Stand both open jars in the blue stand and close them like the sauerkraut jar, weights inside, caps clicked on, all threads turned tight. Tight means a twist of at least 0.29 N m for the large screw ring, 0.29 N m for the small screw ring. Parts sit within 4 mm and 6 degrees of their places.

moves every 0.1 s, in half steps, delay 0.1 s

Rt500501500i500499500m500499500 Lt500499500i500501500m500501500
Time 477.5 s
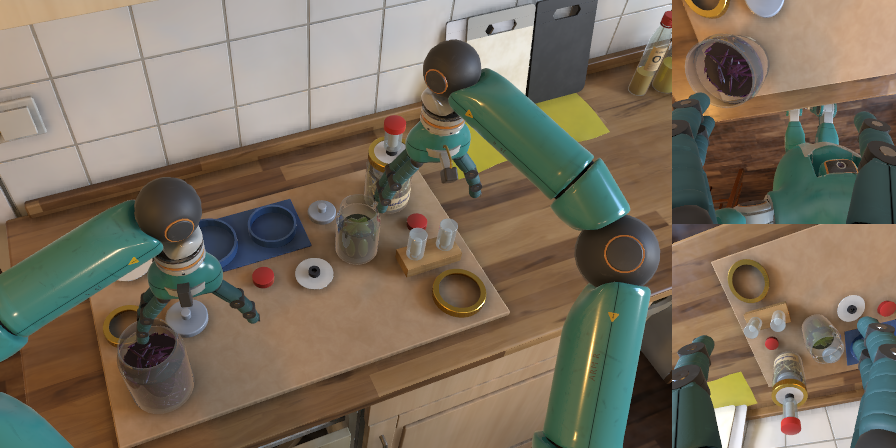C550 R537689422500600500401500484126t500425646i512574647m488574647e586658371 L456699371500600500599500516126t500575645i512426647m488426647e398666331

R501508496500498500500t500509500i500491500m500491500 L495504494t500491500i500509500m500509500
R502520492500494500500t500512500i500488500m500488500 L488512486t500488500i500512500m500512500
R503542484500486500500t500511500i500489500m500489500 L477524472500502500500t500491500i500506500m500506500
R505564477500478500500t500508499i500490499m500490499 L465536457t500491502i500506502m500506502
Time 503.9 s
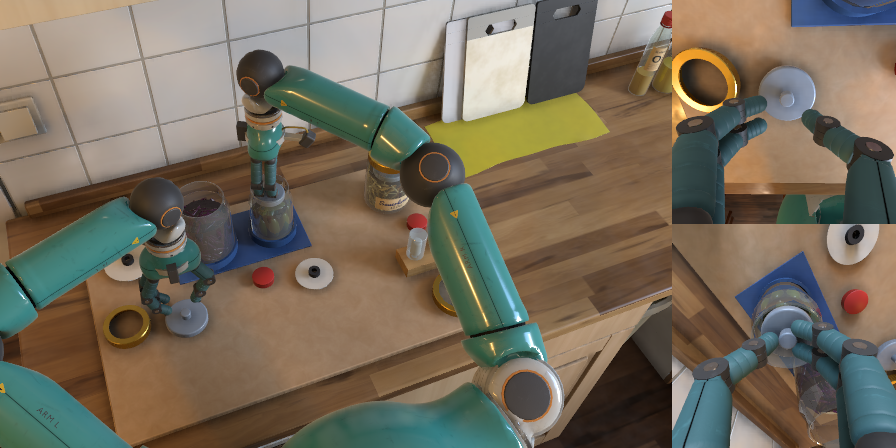C550 R473718453500600498490498401013t500486646i512515647m488516647e537675419 L440734402498600499595502530032t500525645i512477647m488477647e393678346

Rt500497500i500501500m500500499
Ri500499500m500499500
Rt500499499
Rm500499500
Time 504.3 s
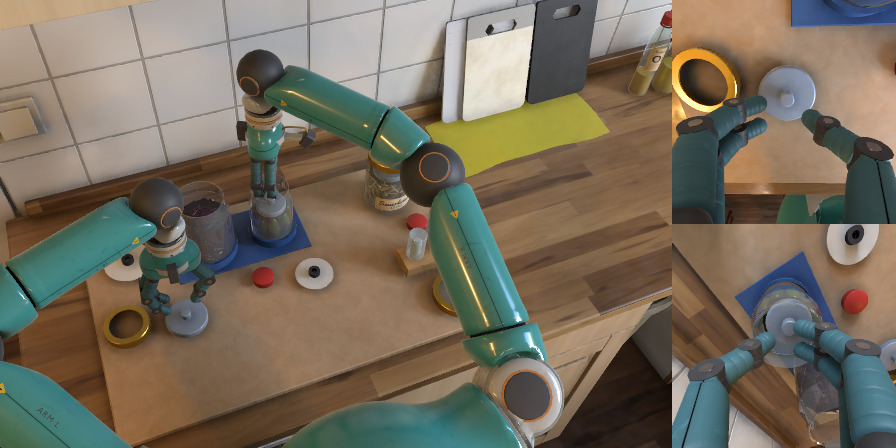C550 R473718453500600498490498401016t500483646i512516647m488516647e537675419 L440734402498600499595502530032t500525645i512477647m488477647e393678346

hold
R500492500
R500484500
R500480500
R500482500
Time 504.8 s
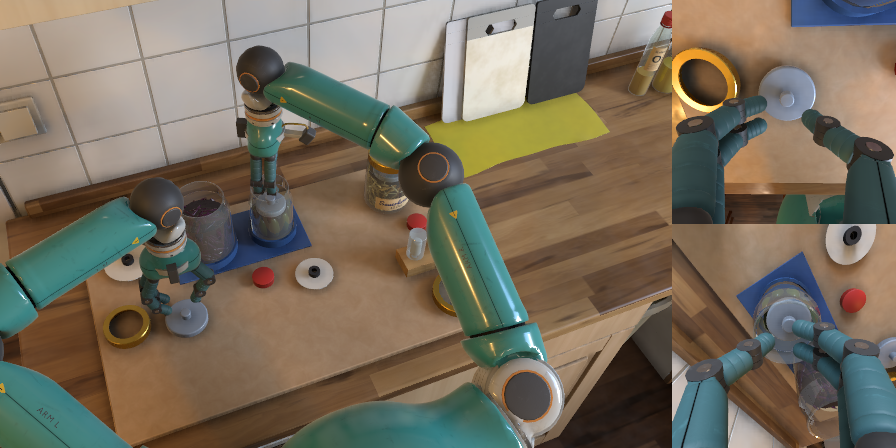C550 R473716453500600498490498401016t500483645i512516647m488516646e536674418 L440734402498600499595502530032t500525645i512477647m488477647e393678346

R500488500
hold
R500500500
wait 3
R503488497t500494500i500506499m500506500
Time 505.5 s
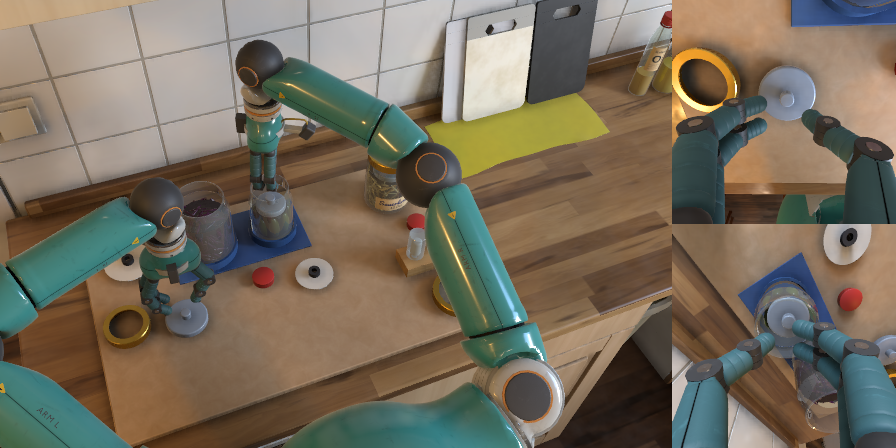C550 R473714453500600498490498401016t500483645i512516647m488516646e536674417 L440734402498600499595502530032t500525645i512477647m488477647e393678346

R511476491
R534468477i500506500
R556466461
R573470450502500501500
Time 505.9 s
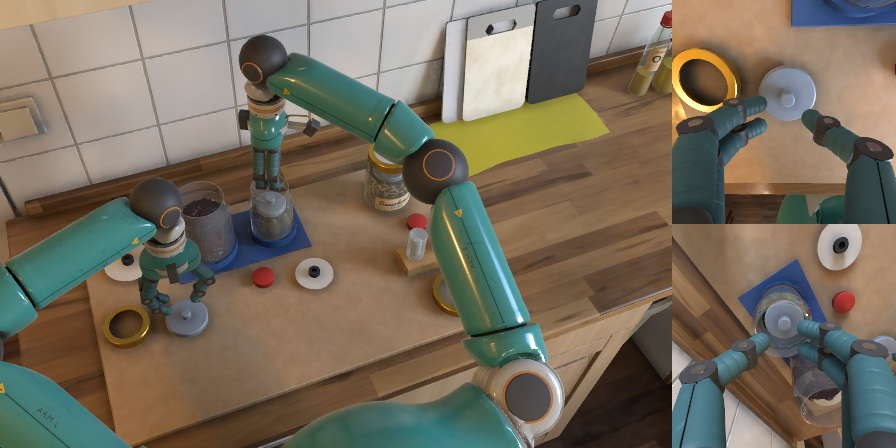C550 R478709450500600498490498401027t500477645i512521646m488521646e545669418 L440734402498600499595502530032t500525645i512477647m488477647e393678346

R578478445
R576484447500500500500
R570488451
R554494463
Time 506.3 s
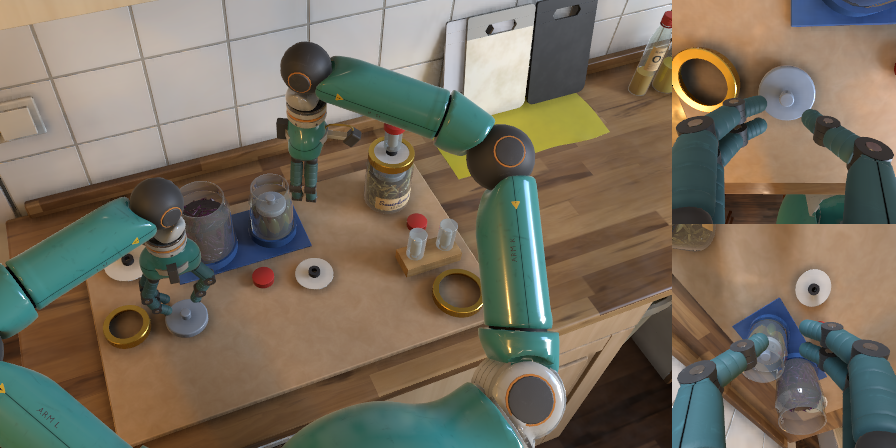C550 R495704438499600500490500401028t500477645i512522647m488522647e567665418 L440734402498600499595502530032t500525645i512477647m488477647e393678346

R533496477
R514498490501500498500
hold
R500500500
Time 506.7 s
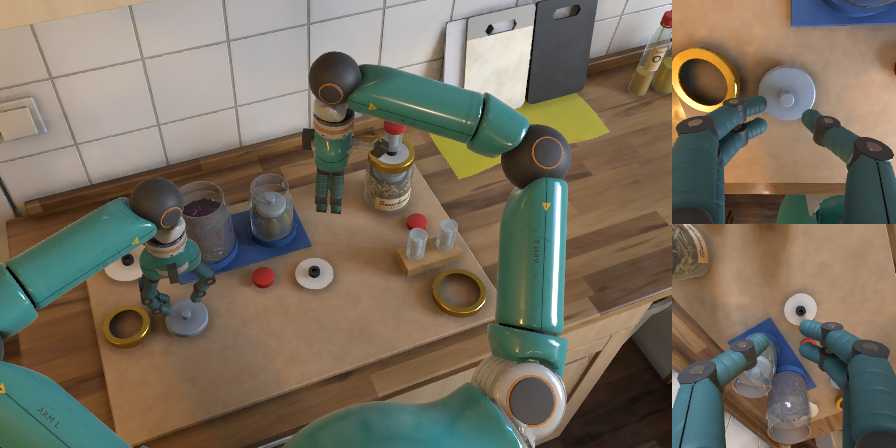C550 R501704434500600500490500401028t500477645i512522647m488522647e572664417 L440734402498600499595502530032t500525645i512477647m488477647e393678346

hold
L500502500t500496500i500505500m500505500
L504514501
L505528504t500496501i500506500m500506500
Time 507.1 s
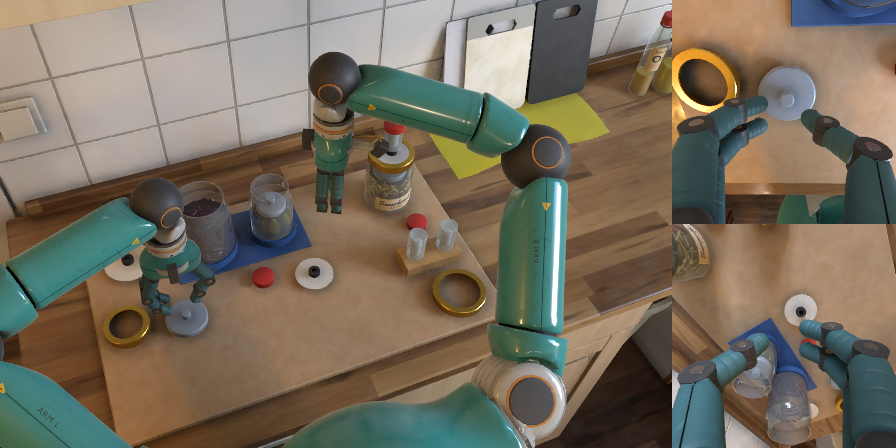C550 R501703434500600500490500401028t500477645i512522647m488522647e571664417 L440735403498600500595502530026t500522645i512480647m488480647e393679346

L505534504t500496501i500506500m500506500
L503536503t500495500i500506500m500506500
L502530501t500494500i500506500m500506500
L500524500t500494500i500506500m500506500
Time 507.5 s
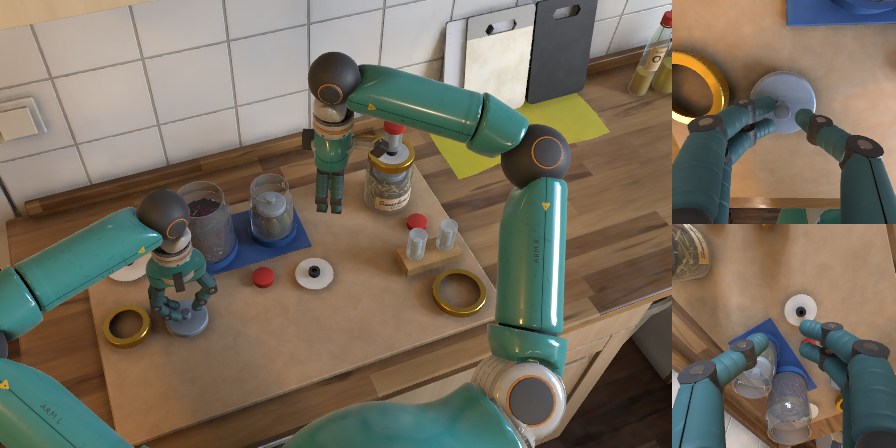C550 R501704434500600500490500401028t500477645i512522647m488522647e571664417 L441742403498600499595502530014t500517646i512486647m488486647e392682348

L500514500t500494500i500506500m500506500
Lt500499499i500501499m500501499
Lt500496498i500503498m500504498
Li500504498
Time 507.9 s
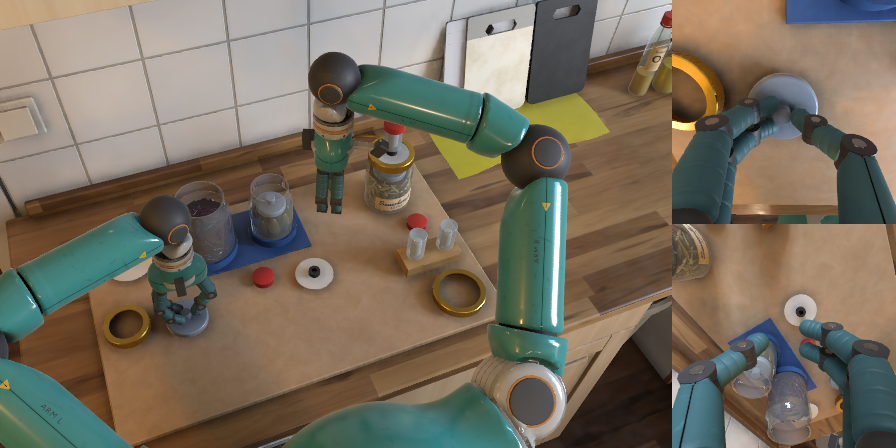C550 R501704434500600500490500401028t500477645i512522647m488522647e571664417 L441744403498600500595502530010t500515645i512488647m488488647e392682348

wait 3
L500492500
L500478500
L501454503e508478496
L500436506e511472497
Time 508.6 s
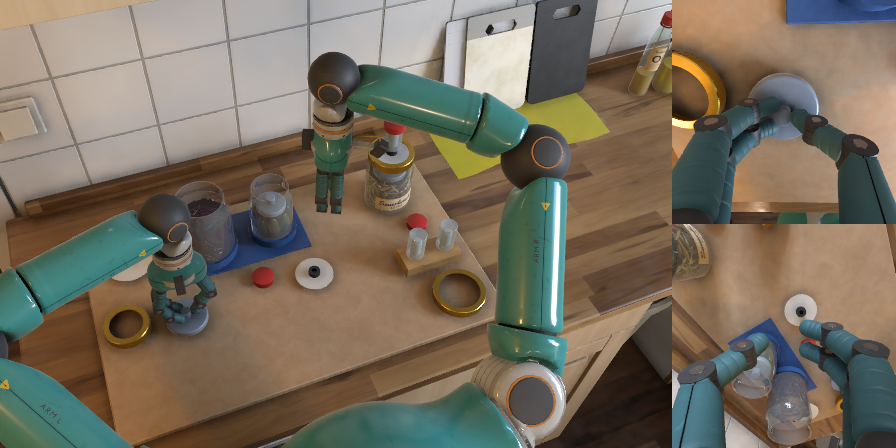C550 R501704434500600500490500401028t500477645i512522647m488522647e571664417 L441741403498600499595502530009t500514645i512489647m488488647e393680347

L501416515e520468504
L504402527500502500500e527466513
L507396538e538464525
L508404549e548464534
